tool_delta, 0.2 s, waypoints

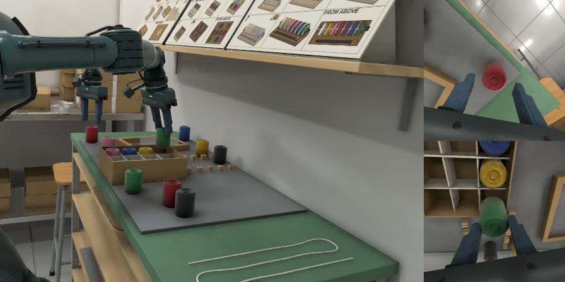R -123 238 1158, 19 96 18, -67 -1 74, 41. L -405 273 1387, -1 100 0, -84 -1 55, 58. Base. Camera 369, 2 22 97, 100 -9 0

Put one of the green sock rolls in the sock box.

R504499517500500500490 L497500511
